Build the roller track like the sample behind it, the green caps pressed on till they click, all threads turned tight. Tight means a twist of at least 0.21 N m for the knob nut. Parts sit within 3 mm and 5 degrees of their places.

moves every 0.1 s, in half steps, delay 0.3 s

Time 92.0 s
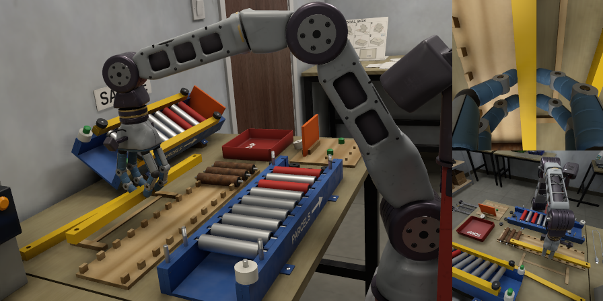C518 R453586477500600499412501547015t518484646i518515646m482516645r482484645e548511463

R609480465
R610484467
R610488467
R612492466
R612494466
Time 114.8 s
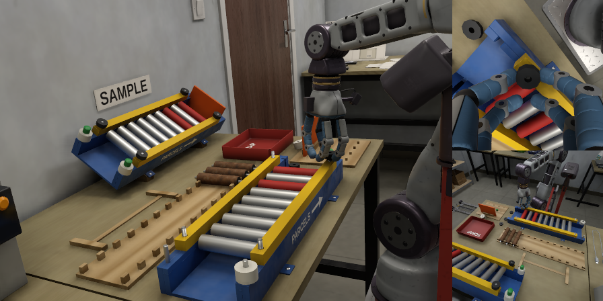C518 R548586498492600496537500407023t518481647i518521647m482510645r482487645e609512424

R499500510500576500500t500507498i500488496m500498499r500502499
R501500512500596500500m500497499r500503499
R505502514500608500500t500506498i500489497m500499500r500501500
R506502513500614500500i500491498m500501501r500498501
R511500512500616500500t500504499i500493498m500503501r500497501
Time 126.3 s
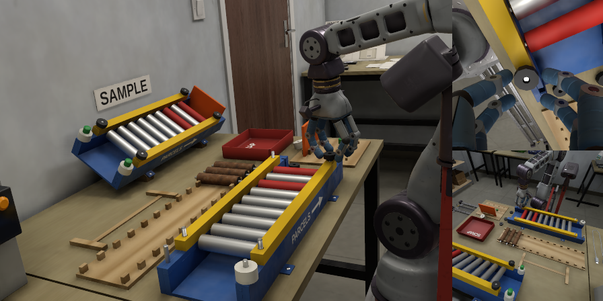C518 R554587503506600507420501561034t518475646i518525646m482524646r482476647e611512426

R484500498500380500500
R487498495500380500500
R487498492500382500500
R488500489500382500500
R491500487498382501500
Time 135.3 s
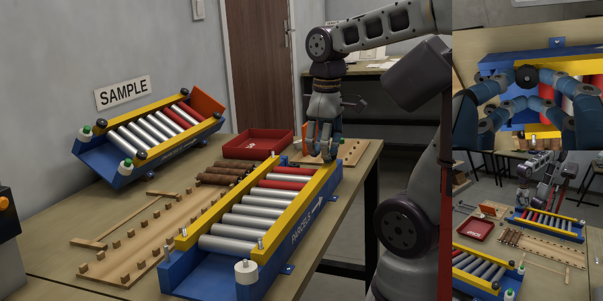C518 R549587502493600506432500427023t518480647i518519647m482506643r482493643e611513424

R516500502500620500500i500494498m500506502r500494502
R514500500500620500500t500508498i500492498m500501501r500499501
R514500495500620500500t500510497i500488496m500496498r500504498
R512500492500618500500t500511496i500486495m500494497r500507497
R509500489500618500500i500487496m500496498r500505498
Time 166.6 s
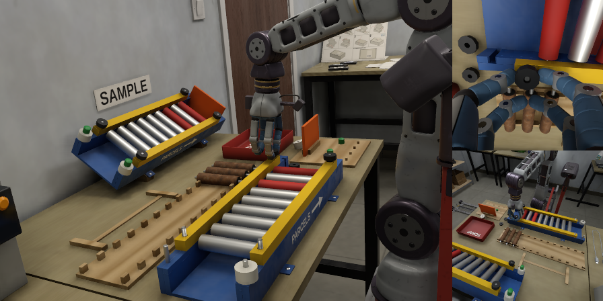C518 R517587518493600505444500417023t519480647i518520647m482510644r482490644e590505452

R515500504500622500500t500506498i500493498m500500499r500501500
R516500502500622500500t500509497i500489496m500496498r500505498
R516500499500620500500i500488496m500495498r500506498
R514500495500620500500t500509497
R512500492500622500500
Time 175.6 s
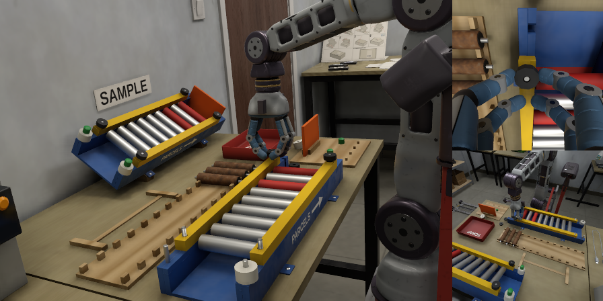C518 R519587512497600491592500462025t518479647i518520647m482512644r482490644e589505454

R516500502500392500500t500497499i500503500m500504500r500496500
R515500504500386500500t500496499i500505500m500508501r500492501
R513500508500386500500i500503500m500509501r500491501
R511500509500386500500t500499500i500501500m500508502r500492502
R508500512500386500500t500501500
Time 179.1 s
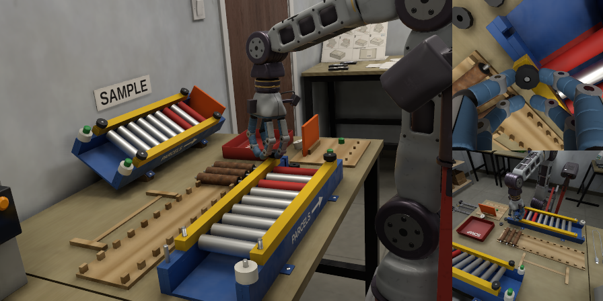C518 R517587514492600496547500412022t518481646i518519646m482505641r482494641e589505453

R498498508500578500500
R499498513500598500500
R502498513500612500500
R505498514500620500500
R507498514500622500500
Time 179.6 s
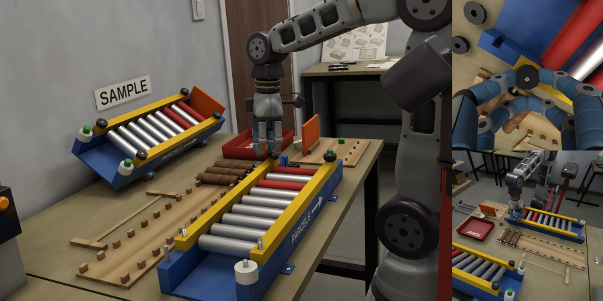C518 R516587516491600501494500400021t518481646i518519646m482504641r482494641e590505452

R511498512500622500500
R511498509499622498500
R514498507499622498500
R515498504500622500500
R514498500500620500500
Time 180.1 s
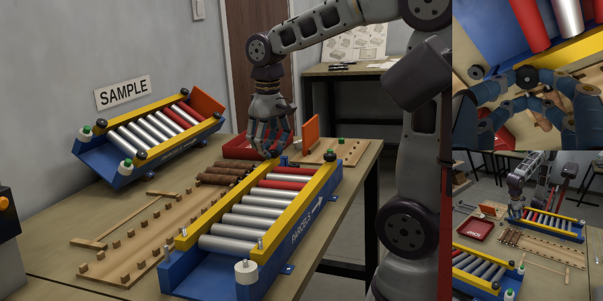C518 R519587519496600508410500456021t518481646i518518646m482504641r482494641e590505452

R515498497500620500500
R513498494500622500500
R513498491500622500500
R509498489500622500500
R508498487500622500500
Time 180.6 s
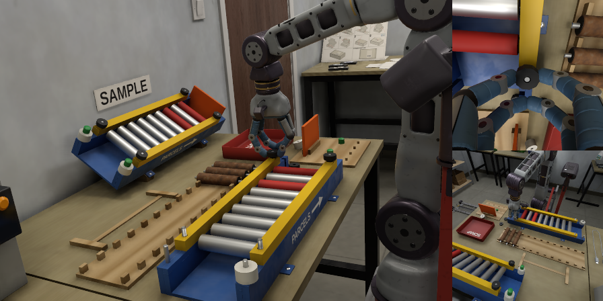C518 R523587519506600507418501557021t518481646i518518646m482504641r482494641e589505454

R504498485500622500500
R503498486500618500500
R499498488500604500500
R498498489500590500500
R496498491500582500500
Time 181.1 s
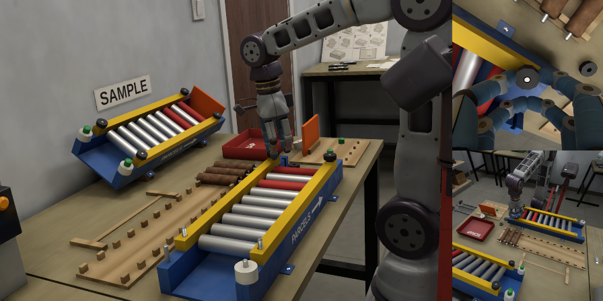C518 R525587515510599499509500600021t518481646i518518646m482504641r482494641e588505455

R496498491500580500500
R494498492501580502500
R493498493501580502500
R494498494500580500500
R492498496500576500500
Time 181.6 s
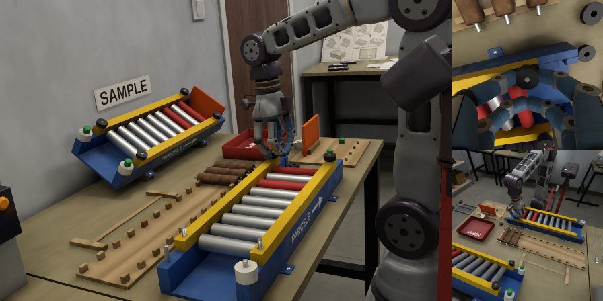C518 R523587513507600493574500568021t517481646i518518646m482504641r482494641e587505455

R494498499500550500500
R499498498500522500500
R500498500
Ri499462479
Rt502522491i499470486m500482491r500518491
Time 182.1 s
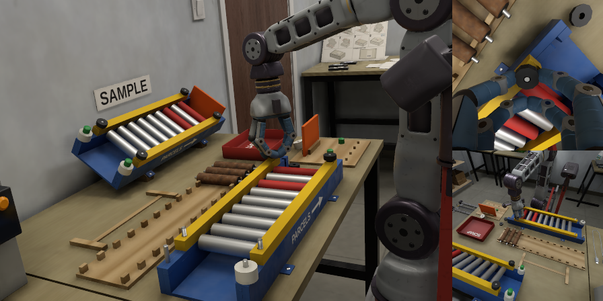C518 R522587512503600490597500525021t516481646i518518646m482504641r482494641e588505454

Rt501508497i500489496m500494497r500506497
Rt500499500i500500501m500500499r500501500
Ri500501500m500500499r500500499
Rm500500499r500500499
Rt500500499i500500499m500500499r500499499
Rt500498499i500502499m500502500r500498500
Rt501494500i500506500m500510503r500490503
Rt502493500i500507500m500515504r500486504
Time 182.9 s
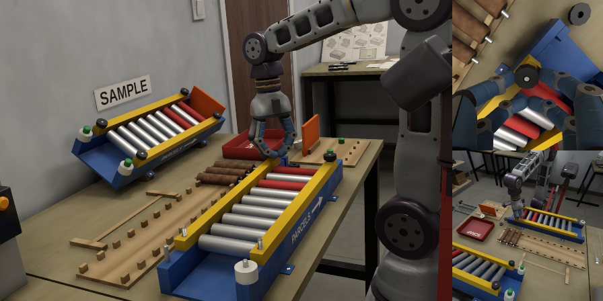C518 R522587512503600491597500524027t516478646i518521646m482507641r482492641e588505454

Rt502496501i500504501m500515504r500486504
R500496500t501500501m500511503
R500482500r500494502
R501468502500496500500m500504501r500497501
R499464510500478500500
R501468519500456500500r500499500
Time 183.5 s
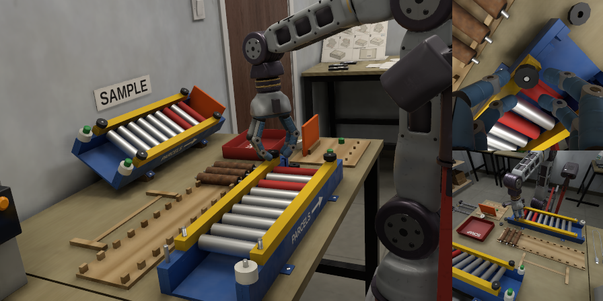C518 R522586512503600490597500524038t518472647i518527647m482523646r482477646e588505454

R498478530500432500500
R499486537500414500500
R499496542500404500500
R502498542500400500500
R501502540500400500500
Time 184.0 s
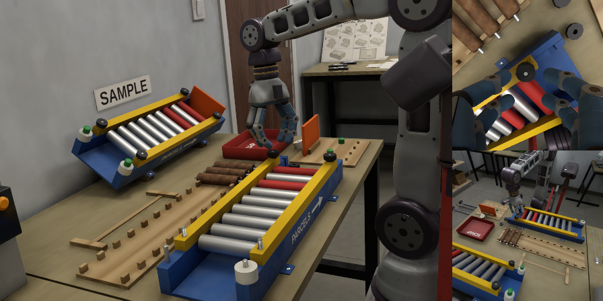C518 R522579516505600492582500557037t518473647i518527647m482526646r482474647e585505457

R499506542500400500500
R499508542500400500500
R499508542500400500500
R501510540500400500500
R501512540500400500500
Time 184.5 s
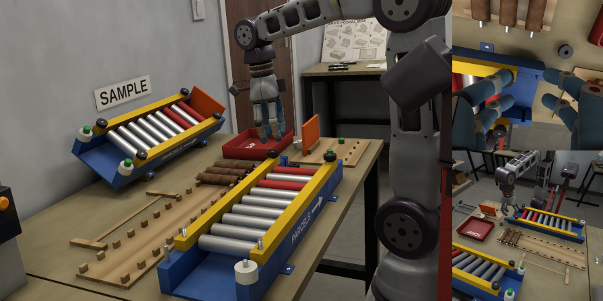C518 R522579527510600498509501600037t518473647i518527647m482526646r482474647e581505461

R504516541500400500500
R502518542501400502500
R501522540501400502500
R501526540500400500500
R502532539500404500500
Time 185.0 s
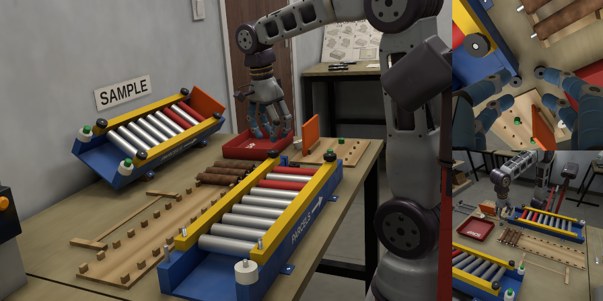C518 R522582538507600506429501571037t518473647i518527647m482526646r482474647e579505464

R503538537500412500500
R502540525502436499500
R501536516502462499500
R500522507500484500500
R501510502500494500500
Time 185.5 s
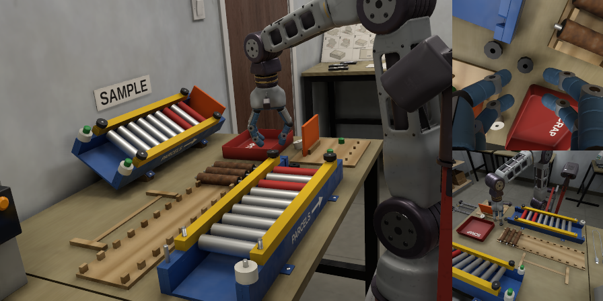C518 R523590548500600508400500497037t518473647i518527647m482526646r482474647e577505468

hold
hold
R498514501
R500528500
R500536500
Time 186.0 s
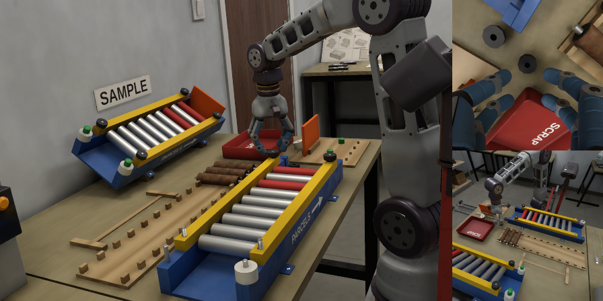C518 R523594549499600509401501485037t518473647i518527647m482526646r482474647e576506469

R502534499
R500532500
R500526500t500503500i500498500m500499500r500502500
R500518500t500506500i500495500m500496500r500505500
R500510500i500494500
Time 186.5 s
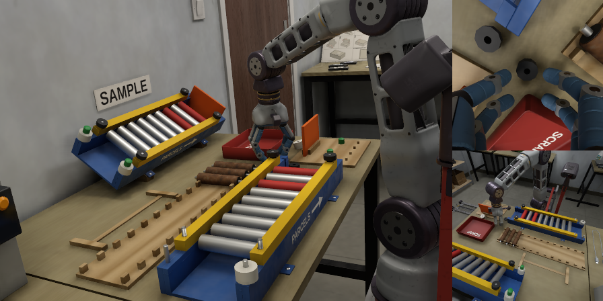C518 R523601549499600509401501485037t518473647i518527647m482526646r482474647e575506471

Rt500506500i500495500m500496500r500505500
Ri500495500m500496500r500504500
Rt500502499i500499499m500499500r500501500
Rt501510496i500485495m500488496r500512496
R500498500t501518493i500474489m500478491r500523490
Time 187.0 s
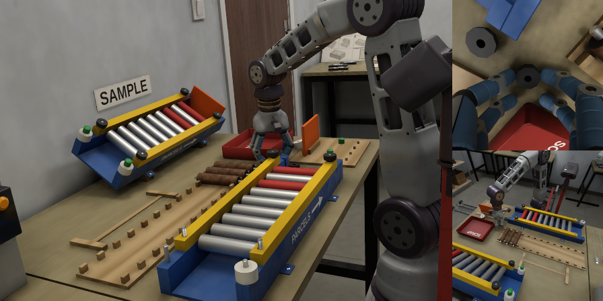C518 R523604549499600509401501485027t518480647i518523647m482522646r482479647e574506472

R500482500t500518493i500473489m500478491r500522490
R499460498i500475490m500487495r500513494
R499430491500494500500t500514495i500480493m500496499r500504499
R497412478500486500500t500511497i500484495m500500501r500500501
R494410451500468500500t500509497i500487496m500503501r500497501
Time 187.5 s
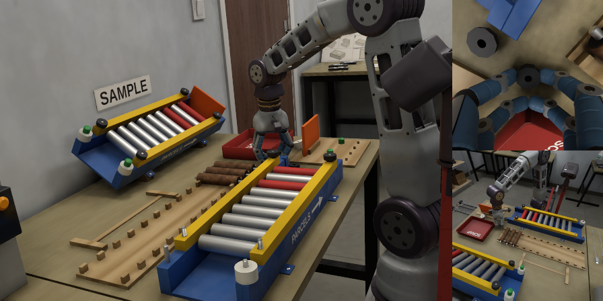C518 R523602549499600509401501485022t519482646i518520646m482506641r482495641e575506471

R491426426500452500500t500507498i500490497m500505502r500495502
R492444409500442500500t500505498i500492498m500507502r500494502
R491458405498438501500t500504499i501493499m500507503r500494503
R490468403498438501500i501494499m500506502r500494502
R490474403498436501500
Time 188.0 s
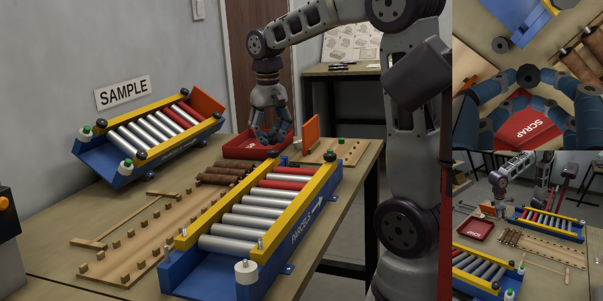C518 R521582538497600509408501461024t519481647i518521647m482510643r482491643e584505458

R491482400499436498500t500504499
R489486401499436498500i501495498
R489488401498438501500i501494498
R490490403498438501500t500505498i501493498m500499500r500501500
R490492403497436499500i501492498r500502500
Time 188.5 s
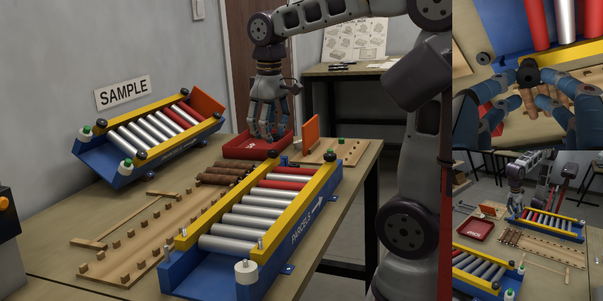C518 R519576512493600506443501418025t519481647i518522647m482517645r482484645e597506448

R488496404499436498500t500506498i501491497m500498499r500503499
R488498404498438501500i501491497m500498499
R490498403498438501500i501491497m500498499
R490498403498436501500i501491498r500501500
R489500401497436499500t500507498i501490498m500498500r500502500
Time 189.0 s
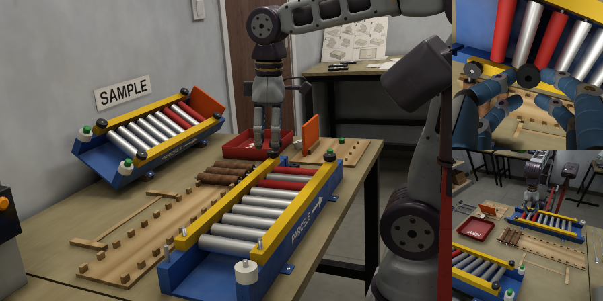C518 R516574487492600501496501400024t519481647i518521647m482516645r482486645e608507447

R487502402497436499500i502490498
R487504402498438501500i502491497m500499500r500501500
R488506404498438501500t500505498i502492497m500502500r500498500
R488506404500438500500t499504499i502493498m500503501r500497501
R487506402499436498500t500503499i502495498m500504501r500496501
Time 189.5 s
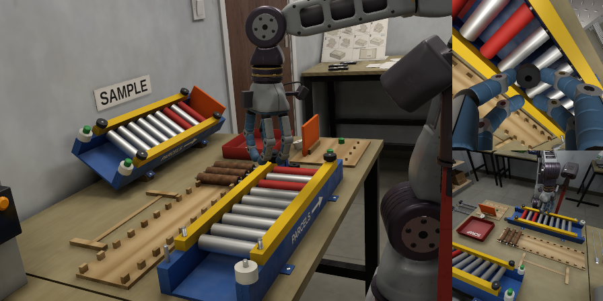C518 R513573462493600496550500413024t519481647i518521647m482513645r482488645e612508455

R487508402497436499500t500504499i502494499
R487510402497436499500i502494498m500501500r500499500
R486510401498438501500t500506499i502492498m500499500r500501500
R486512401498438501500t500506498i502491497m500497499r500503499
R487514402497438499500i502491497
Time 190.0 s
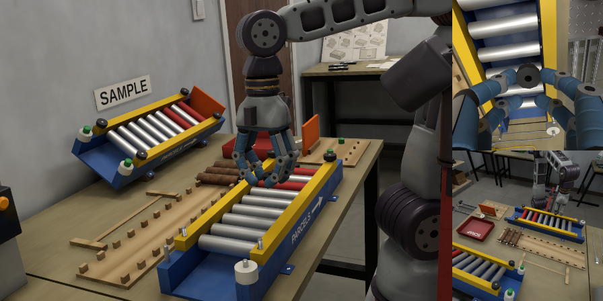C518 R510575437496600493588500453025t518481647i518522647m482517645r482485645e604506461

R488516407497438499500t500505498i502492498m500499500r500501500
R490518413500444500500t500504499i502494499m500502501r500498501
R490518432500456500500i502494499r500497501
R493516454497470499500i502495499m500502501
R497508478497486499500t500503499i501495499m500502501r500498501
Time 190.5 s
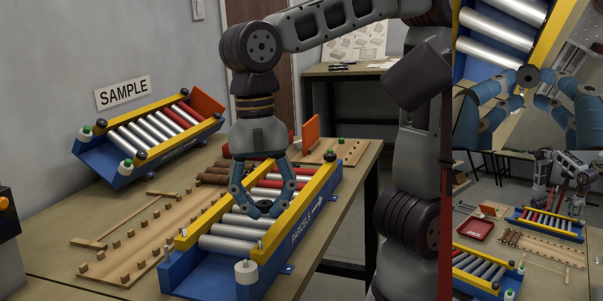C518 R507579413501600491600500507024t518481647i518521647m482515645r482487645e589505459

Ri501496499r500498501
R500500500i501496499m500502500r500498500
Ri501496499m500502500r500498500
Rt500502499i501496499m500502500
R497504499t500503499i501495499m500501500
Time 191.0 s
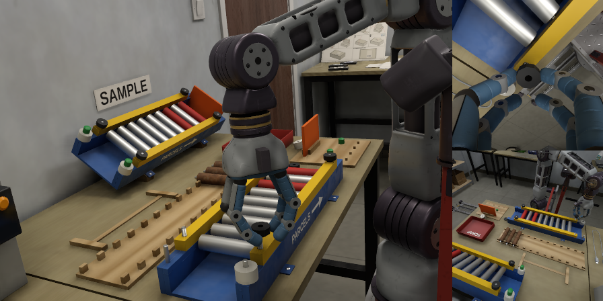C518 R506581404503600491597499525025t518481647i518522647m482518646r482483646e585504457

R496508501t500505498i501493497m500498499r500503499
R496512501t500507498i501489497m500494498r500506498
R498512501t500508498m500493498r500507498
R500514500t500509497i501488496m500493498r500506498
R500512500t500508497i501489496m500497499r500503499
R500510500t500506498i501491497m500501500r500499500
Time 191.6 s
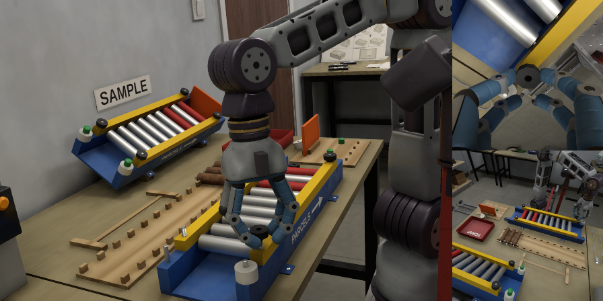C518 R505583404503600491597499525024t518481647i518521647m482515645r482487645e584505457

R500508500t500504498i501493498m500504501r500496501
Rt500503499i501494499m500505502r500495502
Ri501495499m500504502
Rt500506498i501491497m500499500r500501500
Rt500507498i501490497m500497499r500503499
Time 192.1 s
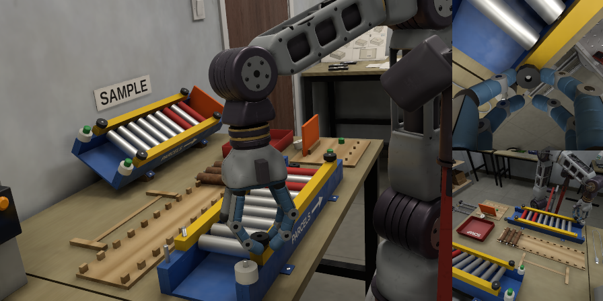C518 R505586404503600491597500524024t518481647i518521647m482515645r482487645e584505456

R500500500500502500500t500508497i501489496m500495498r500505498
R497500499500514500500t500509497i501487496m500495498r500505498
R496500501500530500500i502487496
R493500500500554500500i502487496
R489500502500576500500i502488496
R488500503500596500500t500508497i502489496m500501500r500499500
R486500507500608500500t500507498i502489497r500498501
